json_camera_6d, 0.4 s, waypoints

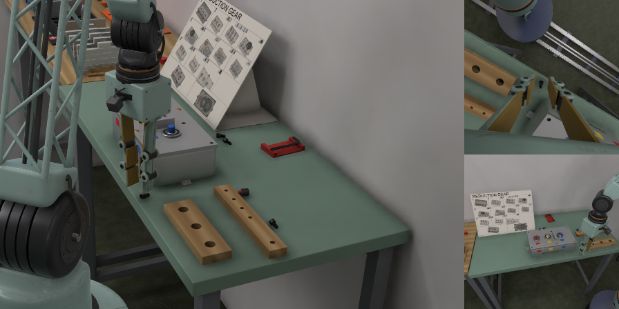R -204 52 1633, -5 89 46, -75 -34 57, 34. Base. Camera 869, 5 -89 -46
{"arm": {"position": [-0.204, 0.052, 1.633], "rotation": [-0.658, 0.316, -0.683, -0.751, -0.338, 0.567], "gripper": 0.034}, "base": [0.000, 0.000, 0.000]}

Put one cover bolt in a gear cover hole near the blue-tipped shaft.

{"arm": {"position": [-0.206, 0.080, 1.648], "rotation": [-0.639, 0.325, -0.697, -0.768, -0.330, 0.550], "gripper": 0.034}, "base": [0.000, 0.000, 0.000]}
